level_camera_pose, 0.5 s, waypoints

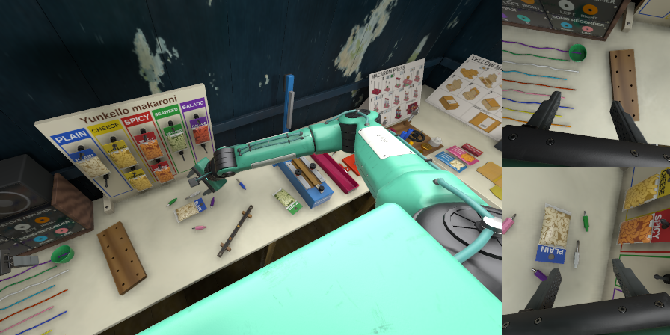R -188 628 431, -58 80 17, -64 -57 50, 75. L -540 514 115, -15 94 31, 90 0 43, 73. Base. Camera 748, 1 78 63, 100 -1 0
R453657358442580517436443550075 L365629279485594531590500543073 B500500500

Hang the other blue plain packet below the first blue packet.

R449670351455587482445489583075
